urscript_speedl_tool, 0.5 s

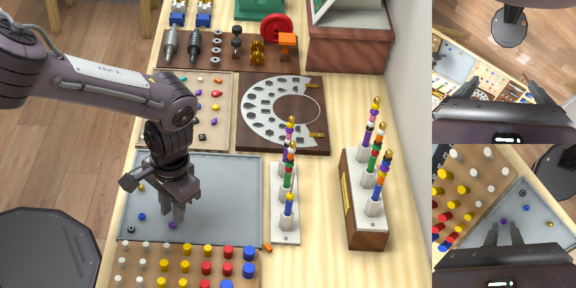R -66 881 728, 0 100 0, -70 0 71, 25. L -278 509 1105, 0 100 0, -42 0 91, 110. Base. Camera 922, 1 69 72, 100 -2 0

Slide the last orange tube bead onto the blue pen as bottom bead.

speedl(in_tool([-0.001, -0.004, 0.044, 0.00, 0.00, -0.02]), a=5) # right
rq_move(197) # right
speedl(in_tool([0.000, 0.000, 0.000, 0.00, 0.00, 0.00]), a=5) # left
rq_move(0) # left
set_base([0.000, 0.000, 0.000])
